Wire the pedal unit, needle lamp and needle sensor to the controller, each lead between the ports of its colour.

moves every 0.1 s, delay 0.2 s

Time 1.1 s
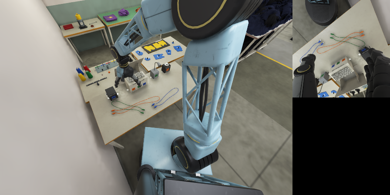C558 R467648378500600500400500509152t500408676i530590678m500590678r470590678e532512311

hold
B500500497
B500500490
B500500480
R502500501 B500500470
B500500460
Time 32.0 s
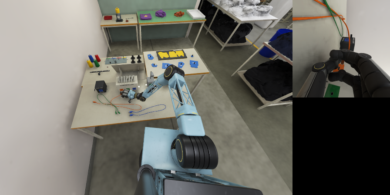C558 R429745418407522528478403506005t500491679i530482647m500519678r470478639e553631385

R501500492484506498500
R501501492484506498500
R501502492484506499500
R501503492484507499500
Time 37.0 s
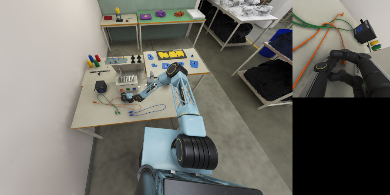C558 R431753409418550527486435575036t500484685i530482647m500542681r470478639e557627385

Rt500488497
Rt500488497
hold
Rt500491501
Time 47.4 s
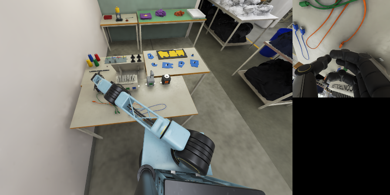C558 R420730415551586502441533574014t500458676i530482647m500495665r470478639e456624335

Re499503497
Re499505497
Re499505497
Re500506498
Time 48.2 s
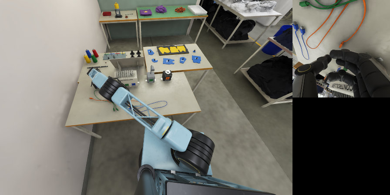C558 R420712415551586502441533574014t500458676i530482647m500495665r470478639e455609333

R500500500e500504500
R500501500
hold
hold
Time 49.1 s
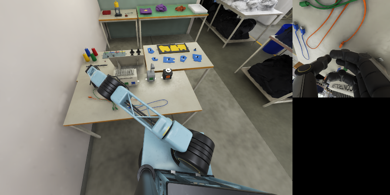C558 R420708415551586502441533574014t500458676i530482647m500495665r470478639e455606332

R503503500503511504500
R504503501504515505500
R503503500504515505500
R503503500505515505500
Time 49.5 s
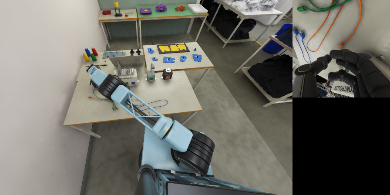C558 R420709415547588499450528582014t500458676i530482647m500495665r470478639e456605334

R503503500505515505500
R504502500505515504500
R504503501505515504500
R502503500504510503500
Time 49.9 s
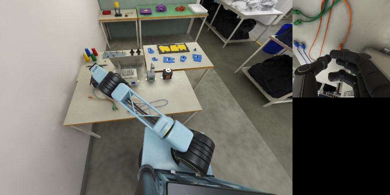C558 R422710415541591496468519593014t500458676i530482647m500495665r470478639e458601334

R501501500502504501500
hold
hold
R501513501
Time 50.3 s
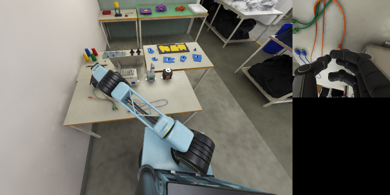C558 R422711415538592495477515596014t500458676i530482647m500495665r470478639e458599334

R502527501
R502537501
R501535501500499500500
R501528500
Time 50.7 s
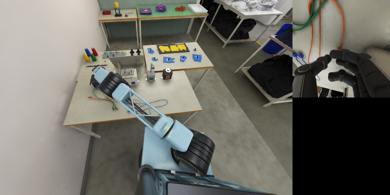C558 R423720416539592495477515596014t500458676i530482647m500495665r470478639e458606335

R501520499
R501511497499501500500
R502505493496502500500
R503505490494503499500t500499500
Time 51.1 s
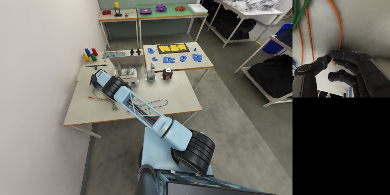C558 R423729416539592495476516596013t500458676i530482647m500495665r470478639e458613337

R504504489493503498500t500497500
R504503488493503498500t500496500
R503501490494503498500
R503500492495502498500t500498500
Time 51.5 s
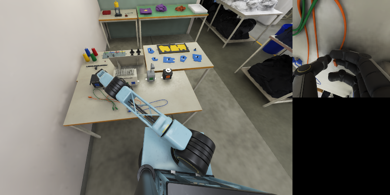C558 R424730411541590484481526595014t500457676i530482647m500495665r470478639e460617340

R504499495496502498500t500501500
R503500497
R501500499499501500500
hold
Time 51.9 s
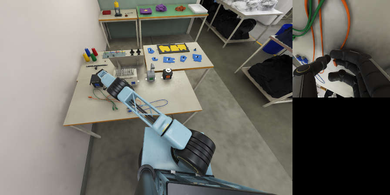C558 R425730409543588478484531594015t500456676i530482647m500495665r470478639e461621342

hold
R500501500498499499500
R500502500497499499500
hold
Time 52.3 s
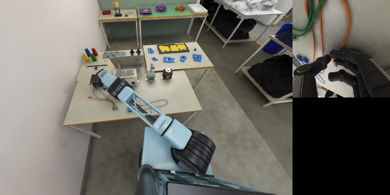C558 R425730409543587477484533593015t500457676i530482647m500495665r470478639e461622342

R500500500499500500500
Ri500501501
R501501500
hold
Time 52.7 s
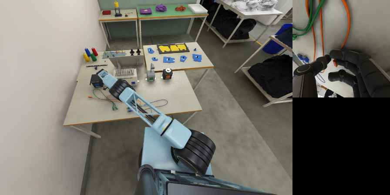C558 R425730408543587475483535592014t500457676i530481647m500494665r470478639e462625343

Rt500512500
Rt500517502i500501501
Rt500517502i500502502
Rt500517501
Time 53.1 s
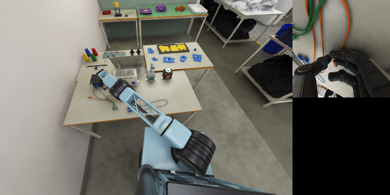C558 R425730408543587475484535592010t500461676i530481647m500494665r470478639e462625343

Rt500519499i500501500
Rt500523497i500499499m500498500
Rt500521496m500496499
Rm500494497
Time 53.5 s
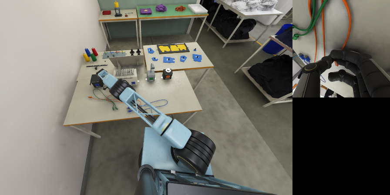C558 R425729408543586474484536592004t500469680i530483648m500496666r470478639e462625344

Rm500490495
Rm500487492
Rm500485490
hold
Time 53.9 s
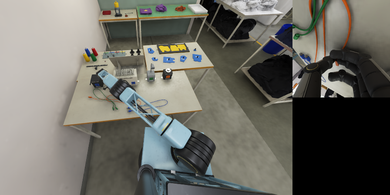C558 R425729408544586474484536592003t500472680i530482647m500497668r470478639e462626344

hold
R501496500m500485489
R502486499
R501475497m500485490
R500471496m500485490
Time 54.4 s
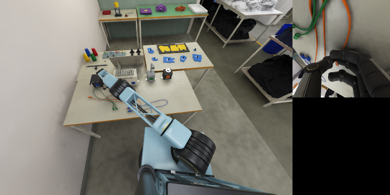C558 R425728408544586474484536592002t500473680i530482647m500498668r470478639e463625343

R500481497
R500493499
Rm500485490
hold
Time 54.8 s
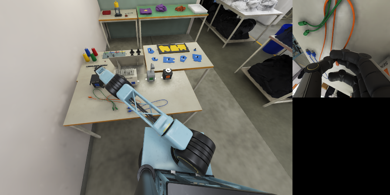C558 R425719407543587475484535592002t500473680i530482647m500498668r470478639e461613341

hold
hold
R501500501
R502500501
R502500501
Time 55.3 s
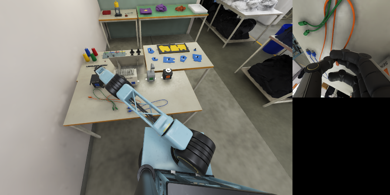C558 R425719407543587475484535592002t500474680i530482647m500499668r470478639e461613341

hold
hold
R501493498502489501500e490480485
R501487497504479503500e485458471
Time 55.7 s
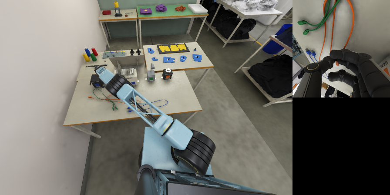C558 R426719407543587475484535592002t500474680i530482647m500499668r470478639e461613341

R499484496508478506500
R501489497511482508500
R503492497512484510500
R502493496513483512500
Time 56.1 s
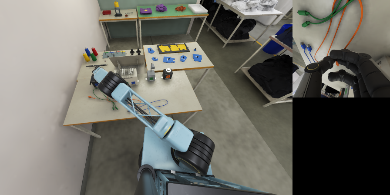C558 R426715407543590490462528588002t500474680i530482647m500499668r470478639e457598333

R503492496513483514500
R503493495513483515500
R504493495512483516500
R504494496511483517500
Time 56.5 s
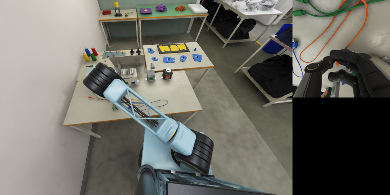C558 R427713406527595515439505579002t500474680i530482647m500499668r470478639e457575320

R505495497511484518500
R506497498510485518500
R506498498508486517500
R506499500507487516500
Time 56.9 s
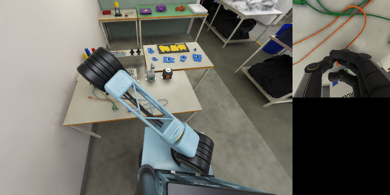C558 R428711405494593536423473558002t500474680i530482647m500499668r470478639e469555318

R505501502506488515500e543491540
R504502503505489516500e542499542
R504503505504489516500e540505542
R504504505505487519500e539512544
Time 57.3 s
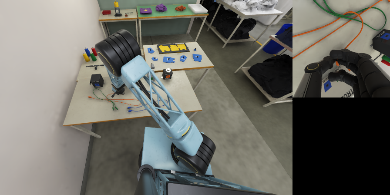C558 R429710405470586542422453542002t500474680i530482647m500499668r470478639e481550328

R504505506505485522500e534521544
R504506506504485524500e531530545
R503507506504485525500e534538548
R503507508504486526500e537547550
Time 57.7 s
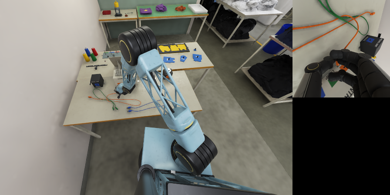C558 R430711407443571540431431523002t500474680i530482647m500499668r470478639e495555344

R504508510503488527500e538555549
R503508512502491526500e534559544
R502509514502494524500e528559536
R502507511502496516500
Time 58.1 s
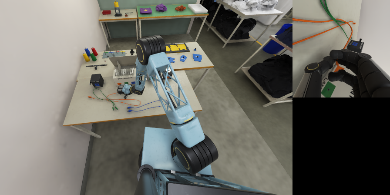C558 R430713409413540528461408507002t500474680i530482647m500499668r470478639e511577367

R502504505
R501500501500500502500
hold
hold
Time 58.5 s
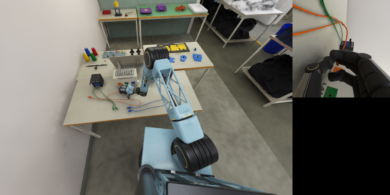C558 R430714412406523524477403503002t500474680i530482647m500499668r470478639e516587372

R500500501
hold
R499501504
R497502513
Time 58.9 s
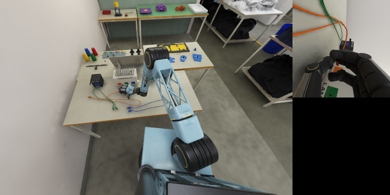C558 R430715413406522525478403504002t500474680i530482647m500499668r470478639e516588373

R496503521500501501500
R496504525
R496504523501501500500
R497502519501501500500
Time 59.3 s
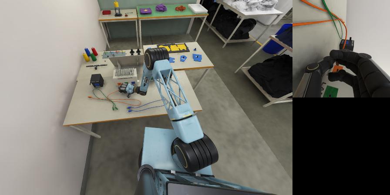C558 R429715417406522525479402504002t500474680i530482647m500499668r470478639e516590374

R499500513
hold
hold
hold
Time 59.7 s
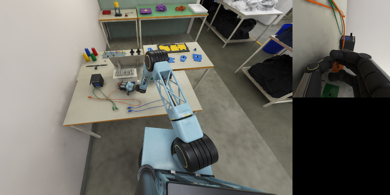C558 R428716426406521526479402503002t500474680i530482647m500499668r470478639e516594375

R500500500
hold
R500500500
hold
R499500499
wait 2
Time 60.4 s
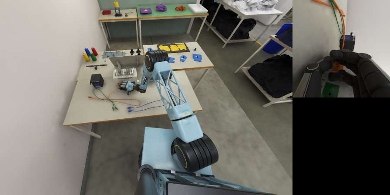C558 R428716426406521526479402503002t500474680i530482647m500499668r470478639e516594375

hold
R501499501
R502499501
hold
R501500501
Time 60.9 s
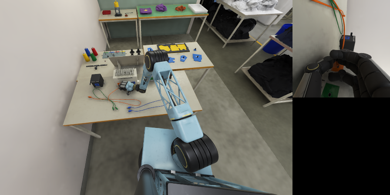C558 R428716426406521526479402503002t500474680i530482647m500499668r470478639e516594375

R500500502
R500500503
R500499504
R499499505
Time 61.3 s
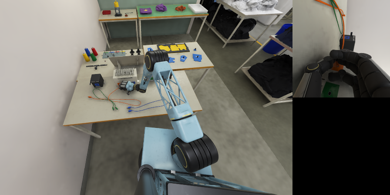C558 R428716427406521526479402503002t500474680i530482647m500499668r470478639e517594375

R499500505
R499500506
R500500507
R500499508
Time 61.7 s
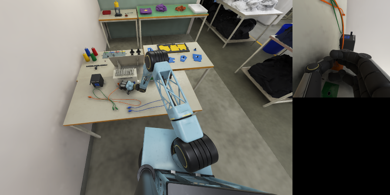C558 R428716428406521526479402504002t500474680i530482647m500499668r470478639e517594375

R499499509
R498499509
hold
hold
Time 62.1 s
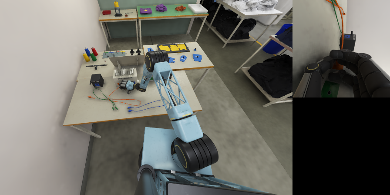C558 R428717430406521526479402504002t500474680i530482647m500499668r470478639e517595375

R500499504r500499500
R500499502
R500499501m500486491
R501499500m500488493
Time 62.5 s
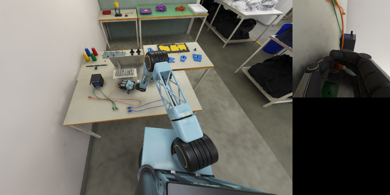C558 R428716429406521526479402504002t500474680i530482647m500499668r470478639e517595375

R501499500m500490494
R500499500
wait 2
Rt500484499m500513507r500501500
Rt500484498m500517508
Rt500485497
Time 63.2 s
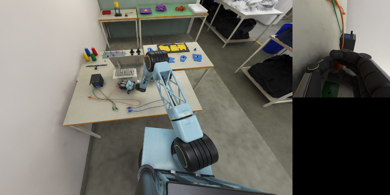C558 R428717429406521526479402504002t500474680i530482647m500499668r470477639e517595375

R500500499t500492498m500510505
Rt500499499m500501502
Rt500504500m500497501
Rt500508500
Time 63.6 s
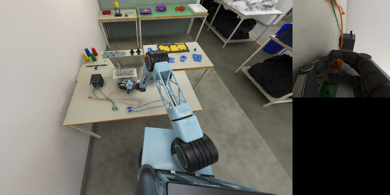C558 R427716429406521526479402503032t500461678i530482647m500516677r470478639e516594375

R502502500t500510501m500497499
Rt500510502
Rt500504501m500499500
Rt500499499
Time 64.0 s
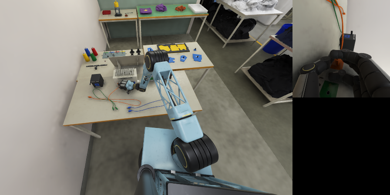C558 R428716429406522526479402503022t500468678i530482647m500513677r470478639e517594375

Rt500494498
Rt500491496
Rt500493498
R506498496t500498499
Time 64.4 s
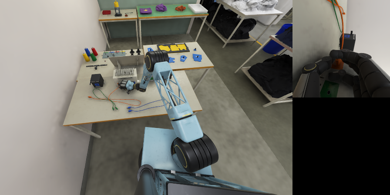C558 R428716429406521526479402503021t500468678i530482647m500512677r470478639e517594375

R517495490t500501500
R521487484500505498500t500505501
R514478479499513495500e505458488
R506475476498519492500t500504500m500500501e495450480
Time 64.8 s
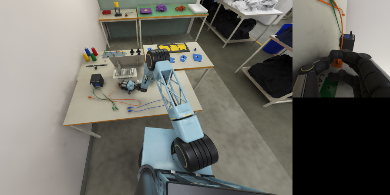C558 R433714425407522529478403504022t500467677i530482647m500512677r470478639e519589374

R503480479498520491500t500502499
R501486483498520491500
R499489485497520491500
R498489485496520491500
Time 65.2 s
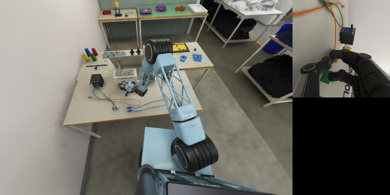C558 R436705418421533552469406514018t500471676i530482647m500512678r470478639e514571365

R498489486496521491500
R498491487495521492500
R498492487495520492500
R498492488495520492500
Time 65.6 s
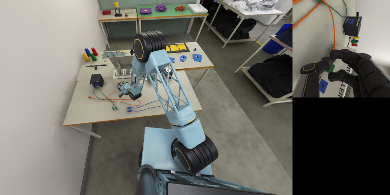C558 R436702413441544568465410527018t500471676i530482647m500512678r470478639e505561356

R496493488495519493500
R495493488494518494500
R497495492496513496500
hold
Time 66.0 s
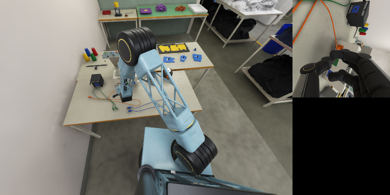C558 R435699408465554576465416543018t500471676i530482647m500512678r470478639e493553341

R500500500499502499500
hold
hold
Rm500501500
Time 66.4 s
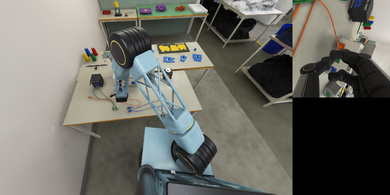C558 R435698407473557577467419548018t500471676i530482647m500512678r470478639e488550335

Rt500494503i500510511m500508503r500509513
R501500501t500475506i500543532m500531507r500541537
Rt500456505i500596532m500557505r500596541
Rt500445498i500619506m500566498r500622514
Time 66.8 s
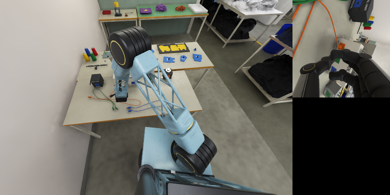C558 R435698407473557577467419548034t500464679i530493661m500522682r470488654e488550335

Rt500457495i500593487m500551493r500601488
Rt500474494i500549481
Rt500488496i500518489
Ri500512491r500514490
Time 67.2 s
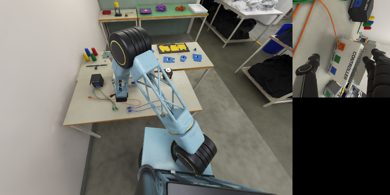C558 R435698407473557578467419548152t500413678i530610669m500587680r470610668e488550335

R500499499500501500500t500498498i500512490m500500499r500510492
R499498497499506499500t500503499m500496500
R498496494496511497500t500506499m500492500
R497495491495515495500t500509500m500490500
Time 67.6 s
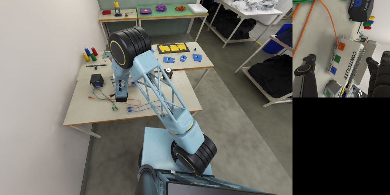C558 R435698407474557578468419549152t500409677i530622659m500590678r470623659e488550335

R497495490494516495500t500510499i500503497m500490499e484495479
R496496490493517496500t500510499m500490499e493498491
R497496492493517497500t500508499m500490499e500501502
R497496491493518497500t500506500m500489500e505505510
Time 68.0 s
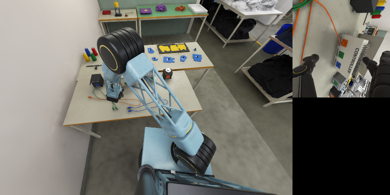C558 R435697404493564577475425561134t500420676i530621660m500577678r470624657e482548327

R494497489491520496500t500506500m500489500e508510519
R494497488490522497500t500507500m500489500e508515523
R495497488489524497500t500508500m500489500e504516520
R495497487488525498500t500508500m500489500
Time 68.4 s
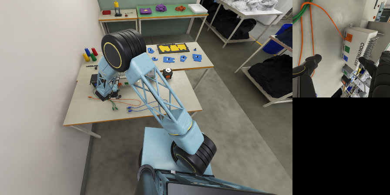C558 R433695398519573565493434575110t500429676i530620661m500562678r470624657e484551332

R494497488488526499500t500508500m500488500
R494499488488526500500t500509500m500488497
R494500488488525501500t500509500m500488491
R493500487488525502500t500509500m500489487
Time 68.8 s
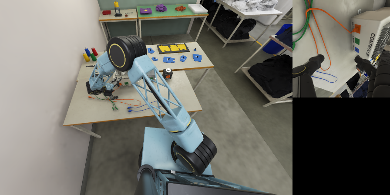C558 R431694393538581545518446582091t500436676i530620661m500551678r470624657e484557337

R493501488488525503500t500509500m500490486
R493502488488525505500t500509499m500490490
R493503487489525506500t500510496m500490495
R493504486489526506500t500511490m500490498e509514515
